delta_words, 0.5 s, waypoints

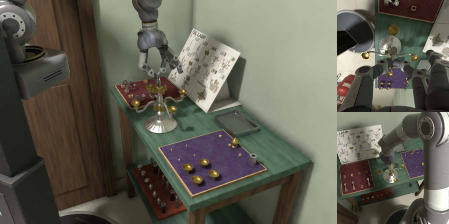R -53 485 1114, 9 100 -2, 87 -7 49, 0, tips 0 -12 175, 30 94 176, 0 11 178, -30 95 176. Base. Camera 712, 0 51 86, 100 1 0

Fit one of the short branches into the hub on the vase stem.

R down 3 close 1t500511495i500500500m500481491r500501500 B501500500
